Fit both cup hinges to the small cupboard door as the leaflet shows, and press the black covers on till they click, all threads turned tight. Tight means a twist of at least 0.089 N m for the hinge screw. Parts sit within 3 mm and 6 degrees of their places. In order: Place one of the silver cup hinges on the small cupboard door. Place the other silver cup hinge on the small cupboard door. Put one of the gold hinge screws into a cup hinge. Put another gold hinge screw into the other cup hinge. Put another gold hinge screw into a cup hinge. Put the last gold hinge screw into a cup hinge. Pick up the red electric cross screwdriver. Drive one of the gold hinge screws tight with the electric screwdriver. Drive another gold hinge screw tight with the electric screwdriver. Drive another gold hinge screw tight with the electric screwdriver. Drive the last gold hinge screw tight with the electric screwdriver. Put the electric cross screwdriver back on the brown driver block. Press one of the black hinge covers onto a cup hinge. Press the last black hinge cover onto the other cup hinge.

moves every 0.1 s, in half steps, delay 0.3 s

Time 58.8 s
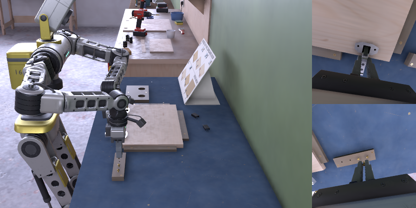C524 R472682540500600500502500400008e408615510 L462696608509600500503500400015e461631679

hold
L500502500500500502500
hold
hold
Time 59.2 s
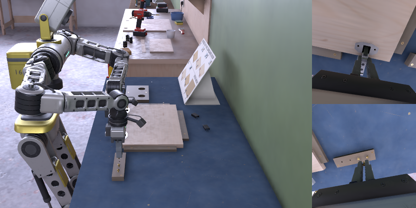C524 R472682540500600500502500400008e408615510 L462696608501600500503500400015e461632679

Le504482498
Le507454493
Le509432485
Re500498500 Le506426479
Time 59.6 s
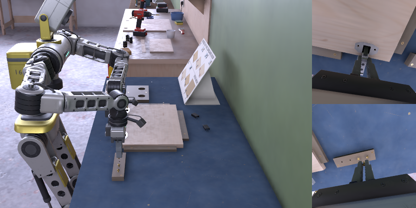C524 R472682540500600500502500400008e408615510 L462696608500600500503500400015e461633679

Le500430476
Le494432474
Re498500500 Le487434469
L498502500e483436465
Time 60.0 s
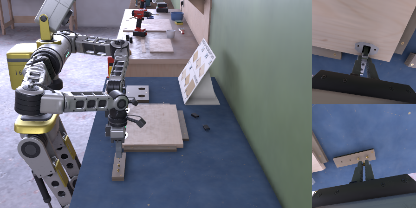C524 R472682540500600500502500400008e408615510 L462696608500600500503500400015e462620677

Le479442466
Le484462473
L500502500
hold
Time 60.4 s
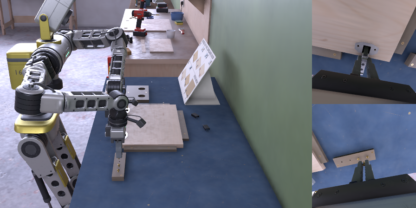C524 R472682540500600500502500400008e408615510 L462696608500600500503500400015e460605670

hold
L500502500500502496500
L500502500501502494500
L500502500502500496500e500502500
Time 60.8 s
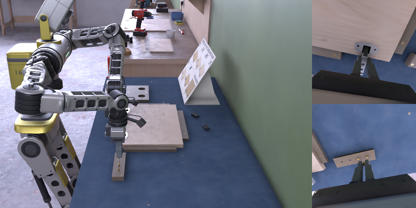C524 R472682540500600500502500400008e408615510 L462696608500600500503500400015e458600667

L500500500500500498517
hold
L500500500
hold
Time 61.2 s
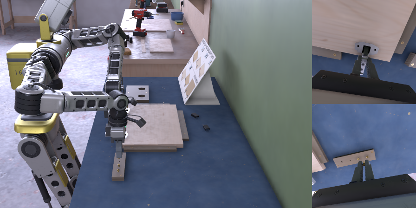C524 R472682540500600500502500400008e408615510 L462696608504600500503500400031e457600667

hold
hold
L500498500
L500482500e505500512
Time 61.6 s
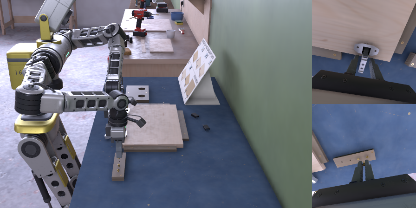C524 R472682540500600500502500400008e408615510 L462696608504600500502500400032e457600667

L500464500500498500500e508496523
L502460502494490505500e513502535
L502466502491484509497e516510545
L502478504487478513500e516514547
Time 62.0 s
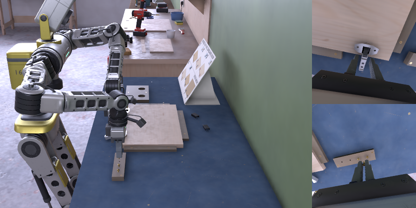C524 R472682540500600500502500400008e408614510 L462693608504600500502500400032e458600668

L502488504485474513497
L502494502483472514500
L502496502483472514497
L502498502483472516500
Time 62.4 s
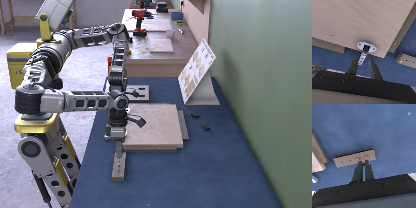C524 R472682540500600500502500400008e408614510 L463687608497600492516493402027e461601677

L502500504483474516500
L502500504483474514500
L504500502483472514496
L504500502483472516500
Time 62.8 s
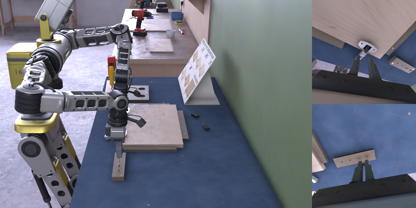C524 R472682540500600500502500400008e408614510 L463686609489597476540483410024e463605688

L504500504483474516500
L504500504483474514500e499510538
L504500502483474514496
L504500502485474513500
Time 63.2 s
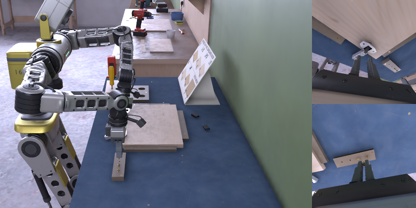C524 R472682540500600500502500400008e408614510 L464686609485592464557478421020e464608694

L504500504485472513500
L506500503485474513500
L504500504485478513500
L504500502491486507500
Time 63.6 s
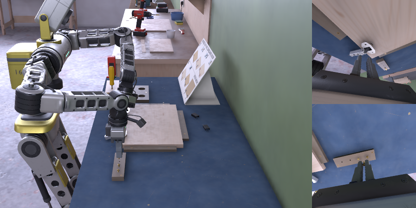C524 R472682540500600500502500400008e408614510 L465686610485584448576476440016e464611704

L502500500496496502497
L500500500500500500497
hold
hold
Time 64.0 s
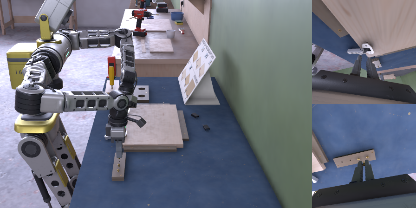C524 R472682540500600500502500400008e408614510 L466686610486579441584477450016e463614708

hold
L500500498
L498500496496494504500e500498500
L495502494489486509500e499498506
L495504494483478514500e497498512
Re498504500 L497504494478470520500e497500514
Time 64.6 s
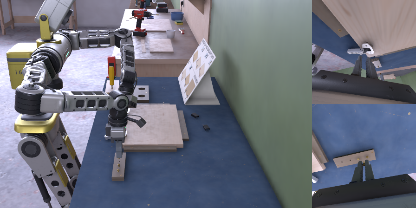C524 R472682540500600500502500400008e408614510 L466686610486579441584477450013e463614708

L502502498476462522500
L510502503474456522500
L517502509476456522500
L521502514480458520500
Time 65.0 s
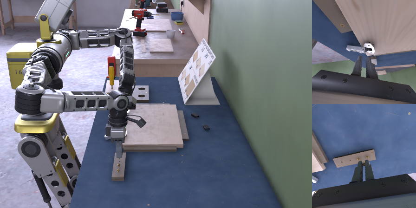C524 R472682540500600500502500400008e408614510 L465687609490568428594483470013e462613711

L522502518483464516500e495500516
L516504517487474511500e495512516
L511502511494486505500e497508510
L504498502498496502500e500498500
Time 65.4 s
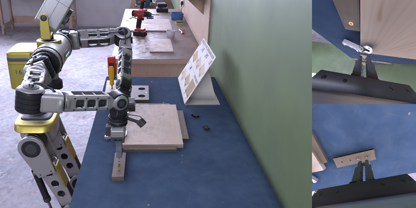C524 R472682540500600500502500400008e408615510 L469687611505555417600496504013e461613714

Le500500500
hold
hold
R500502520 L498512500500500498487
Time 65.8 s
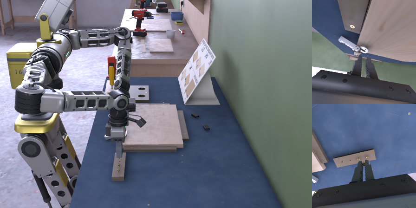C524 R472682540500600500502500400008e408614510 L471688613511552415599500513013e461614716

R500504542 L496524500
R502506568 L496524500
R502508588 L498516502
R501508598 L500510502
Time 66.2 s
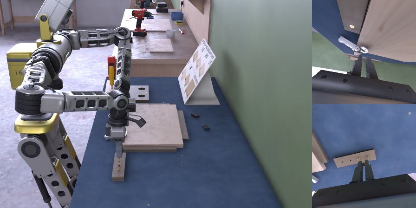C524 R472683542500600500502500400008e408614510 L471688613511552415599500513005e461614716

R501508602 L502508500
R501510602e579480535 L502508500
R501510600 L500506500
R500508590 L502504500
